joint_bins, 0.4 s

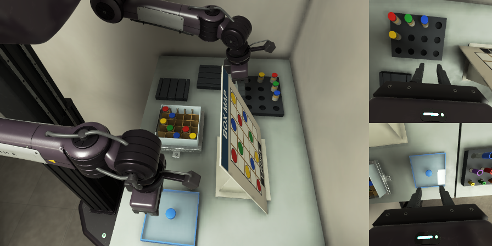R joints -35 -1 1 122 -2 -88 0, 276 -228 142, -1 0 -100, -1 -100 0, 46. L joints 0 5 -8 86 -14 -74 22, 484 184 92, 19 0 -98, -1 -100 0, 32. Torso joints 945. Base. Camera 392 -420 708, -11 58 -80, 99 11 -5

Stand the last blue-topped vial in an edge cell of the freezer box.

128 128 128 128 128 128 128 106 191 123 136 51 127 142 116 75 128 128 128 128
